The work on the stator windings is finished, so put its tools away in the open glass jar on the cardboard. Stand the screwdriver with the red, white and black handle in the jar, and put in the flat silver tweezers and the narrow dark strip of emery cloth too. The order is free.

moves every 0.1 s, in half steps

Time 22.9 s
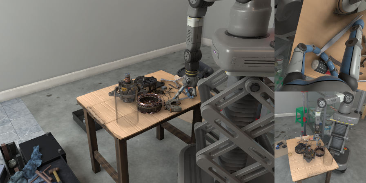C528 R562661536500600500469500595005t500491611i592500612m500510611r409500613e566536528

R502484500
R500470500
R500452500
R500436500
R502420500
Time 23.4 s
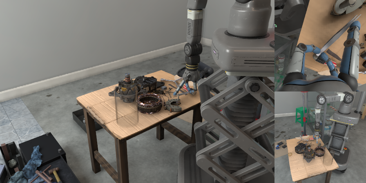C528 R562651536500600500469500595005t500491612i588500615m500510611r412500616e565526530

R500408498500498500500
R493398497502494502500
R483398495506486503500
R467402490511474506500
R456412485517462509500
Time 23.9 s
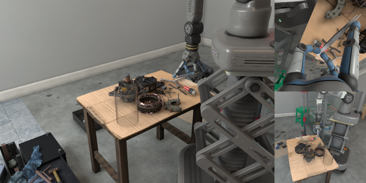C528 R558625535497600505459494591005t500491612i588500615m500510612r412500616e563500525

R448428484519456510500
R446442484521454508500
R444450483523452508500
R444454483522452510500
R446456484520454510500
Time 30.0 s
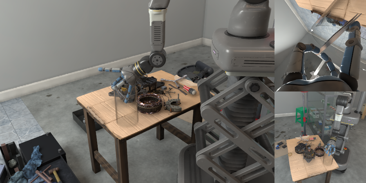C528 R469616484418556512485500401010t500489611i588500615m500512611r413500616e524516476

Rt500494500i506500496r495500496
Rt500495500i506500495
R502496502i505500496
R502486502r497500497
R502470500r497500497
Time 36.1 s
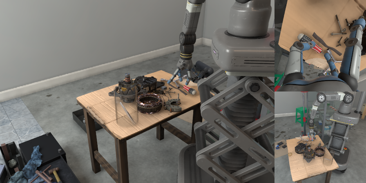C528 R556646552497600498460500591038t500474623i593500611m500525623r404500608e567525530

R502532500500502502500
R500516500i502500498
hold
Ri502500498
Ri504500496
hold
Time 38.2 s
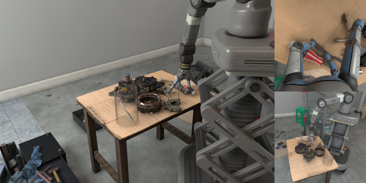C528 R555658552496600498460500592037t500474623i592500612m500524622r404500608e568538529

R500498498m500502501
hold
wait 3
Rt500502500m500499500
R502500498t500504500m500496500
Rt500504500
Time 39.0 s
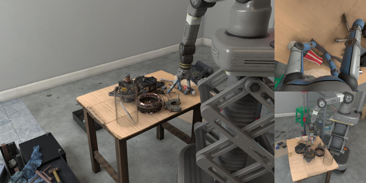C528 R555658552496600498460500592034t500477623i592500612m500524623r404500608e568537529

R503502496t500504500m500496500
Rt500504500m500496500
Rt500504500m500496500
Rt500504500
R500502500t500504500m500496500
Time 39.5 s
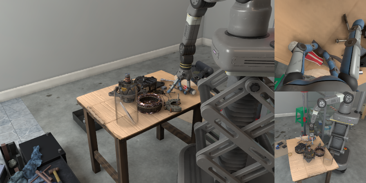C528 R555658551496600498460500592023t500482623i592500612m500519622r404500608e568537529

Rt500504501
Rt500504501m500497501
Rt500504501m500497501
Rt500505500m500496501
Rt500506500m500495500
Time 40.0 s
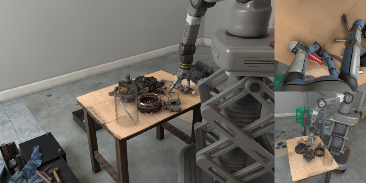C528 R555658551496600498460500592012t500489623i592500612m500514623r404500608e568537529

Rt500505500m500495500
R500502498t500505500m500495500
Rt500505500m500495500
Rt500505500m500495500
Rt500505500m500495500
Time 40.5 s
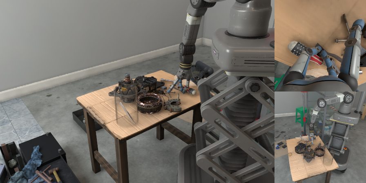C528 R555657551496600498460500592000t500495624i592500612m500509624r404500608e568537529

Rt500500499m500496500
Rt500506497i503500497m500493496
Rt500510495i501500499m500487493r503500503
R503502496t500512494i498500502m500486492r506500505
Ri496500503r506500505
Ri496500503r506500505
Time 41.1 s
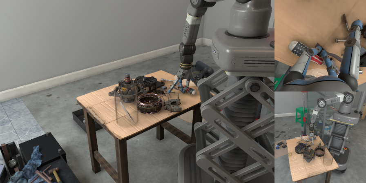C528 R555657551496600498460500592000t500496624i590500614m500509624r408500612e568537529

Ri496500503r505500504
Ri496500503r505500504
hold
R500502500i498500501r503500502
R500490500
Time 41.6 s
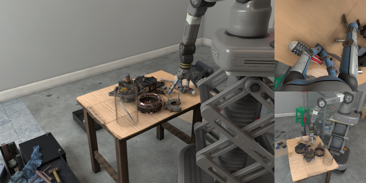C528 R555657551496600498460500592000t500496624i585500618m500509624r414500617e568537529

R500476502
R499456506r501500501
R498442508
R496426509
R495414513
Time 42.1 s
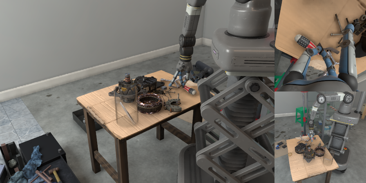C528 R555645553496600498460500592000t500496624i581500620m500509624r416500618e567525530

R490404510502502500500r499500499
R483398505r499500499
R471402492506504501500
R459408480511508504500
R450418466515510507500
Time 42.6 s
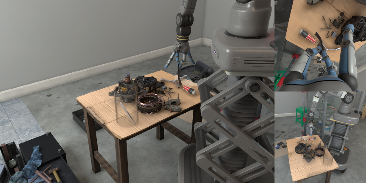C528 R548619553494600504464494593000t500496624i581500620m500509624r419500620e564500525

R444426455517512509500
R444438453518514512500
R447450455518512514500
R451456460515510515500
R444452453514512521500
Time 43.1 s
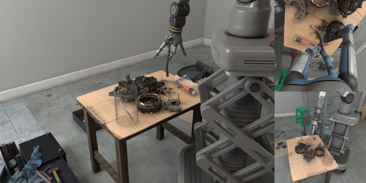C528 R534604541485596521476475594000t500496624i581500620m500509624r419500620e557484512

R438450443515512527500
R435450433511512529500
R439456427505512529500
R441462424497510528500
R446468420491508525500
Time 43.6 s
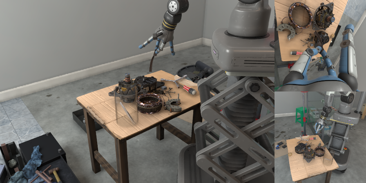C528 R516592523464588531494465594000t500496624i581500620m500509624r419500620e551475496

R449474415484506519500
R454480412481506517500
R456486408477508512500
R460492409474508507500
R464494412475508505500
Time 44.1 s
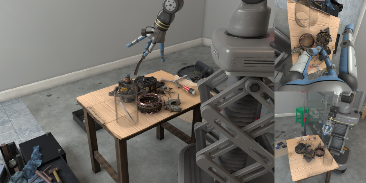C528 R503587498454587518505482598000t500496624i581500620m500509624r419500620e547472482

R467496418479508504500
R472498432481506503500
R479500441484506501500
R484498456490504500500
R490498468492504500500
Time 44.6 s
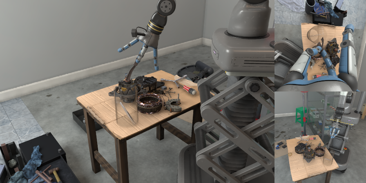C528 R496587480454588508512498599000t500496624i581500620m500509624r419500620e545472473

R495498483
hold
hold
hold
hold
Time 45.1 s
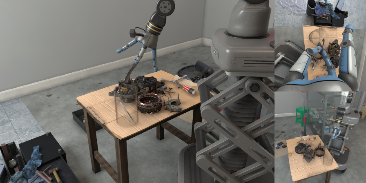C528 R495587478454588506513500599000t500496624i581500620m500509624r419500620e545472472

hold
hold
R504496503
hold
R502498500
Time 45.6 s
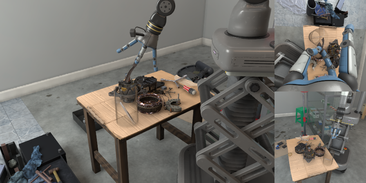C528 R495587478454588506513500599000t500496624i581500620m500509624r419500620e545472472

hold
R502498500
hold
hold
hold
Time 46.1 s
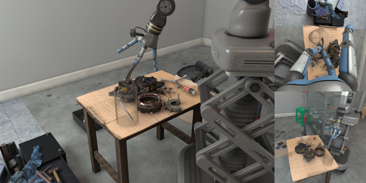C528 R495587478454588506513500599000t500496624i581500620m500509624r419500620e545472472

hold
hold
hold
hold
R497518506498500498500
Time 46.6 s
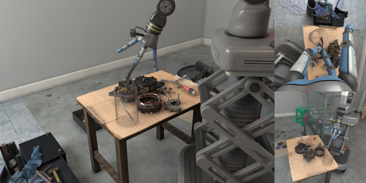C528 R495587478454588506513500599000t500496624i581500620m500509624r419500620e545472472

R491538513499502494500
R485552515498504489500
R479562514499504485500
R471574513497502481500
R468580510498500479500
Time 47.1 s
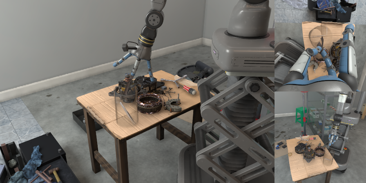C528 R490603481465593505515500599000t500496624i581500620m500509624r419500620e534485475

R468576508497500481500
R473570505497500483500
R479558504498500487500
R483546503498500491500
R489534502499500494500
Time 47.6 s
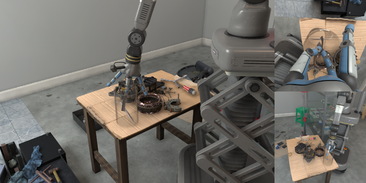C528 R483621482479598503515500599000t500496624i581500620m500509624r419500620e526504476

R493522503499500496500
R498510502
hold
R502498500500500500500
hold
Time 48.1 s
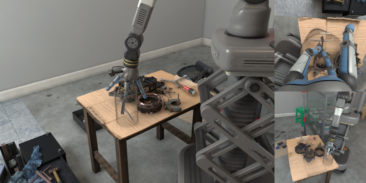C528 R482624482481598503515500599000t500496624i581500620m500509624r419500620e525508477

hold
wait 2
Rt500505496m500491494r493500496
Rt500495498i509500494m500500497r488500492
Rt500488499i514500489m500507499r490500493
Rt500487500i513500490m500509500r490500492
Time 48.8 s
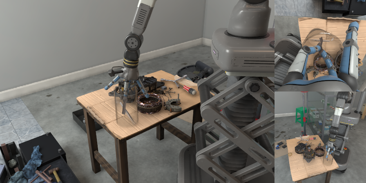C528 R482624482481598503515500599008t500489623i588500615m500511622r410500614e525508477

Ri508500493r493500494
Rt500496500r497500497
Ri505500496m500502500r497500498
R502496500t500501500r497500498
R502482500i505500496
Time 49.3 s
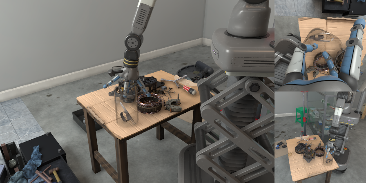C528 R482624482481598503515500599021t500483623i594500610m500517623r404500609e525508477

R504464501502500502500r499500499
R510448500502500509500r499500499
R513440498501500515500
R515440499502500521500
R517446497503500525500
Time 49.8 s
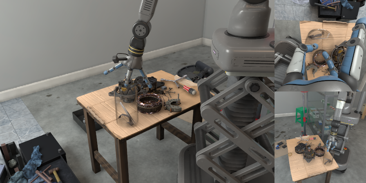C528 R485610482469595505515500599020t500483623i596500609m500517623r405500609e529495476

R515456497504500523500
R511468498503500519500
R506482501
hold
hold
R502498500
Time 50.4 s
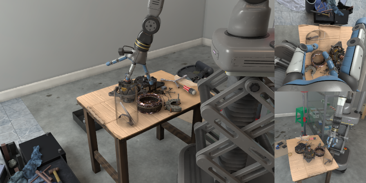C528 R486604482459591506515500599020t500483623i596500609m500517623r405500609e533488475

R502498500500500502500t500499500r499500499
Rt500492503i497500502m500508503r502500502
Rt500474506i490500507m500526506r509500507
Rt500458503i483500511m500544503r517500511
Rt500456498i482500510m500547498r520500512
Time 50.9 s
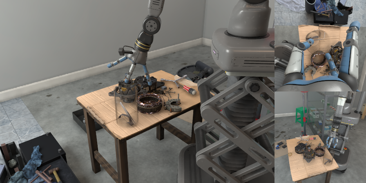C528 R486604482458591506515500599065t500460629i585500618m500538629r412500615e533488475

Rt500469495i488500506m500534495
Rt500482495i495500502
Ri500500499m500507497
Ri503500498
R506496503t500504500i498500497m500495499r507500500
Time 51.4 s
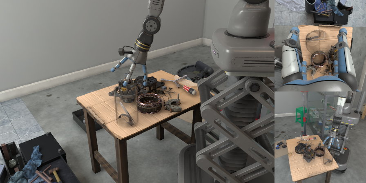C528 R486604482458591506515500599126t500427623i569500626m500572624r427500623e533488475

R519496518502502500500t500513500i492500497m500489500r513500500
R532496533504504501500m500489500
R548496548506506501500t500510499i495500497m500490499r510500499
R558494560506506501500t500506500i492500499m500490500r510500500
R566494570508508502500t500505500i489500500m500489500r511500500
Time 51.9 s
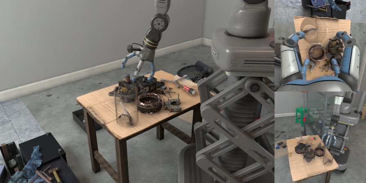C528 R496604492458590511518496598101t500442623i559500623m500557623r443500623e535486482

R572494573510508500500t500505500i488500500m500488500r512500500
R577494576512510500500t500506500i489500500m500489500r511500500
R579496574512510500500t500507500i489500500m500489500r511500500
R581500568513510498500t500508500i489500500m500490500r510500500
R585506565513512496500t500508500i495500500m500495500r505500500
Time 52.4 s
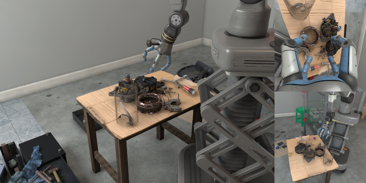C528 R516603512459588524526486595076t500451623i542500623m500541624r459500623e543484497

R589510558513512496500t500508500i495500500m500496500r504500500
R592516552513512494500t500506500i499500500m500499500r501500500
R593522544512512492500t500503500i492500499m500492499r508500499
R597526537510510492500t500504500i498500500m500499500r502500500
R596530529508510491500t500503499i495500499m500495499r505500499
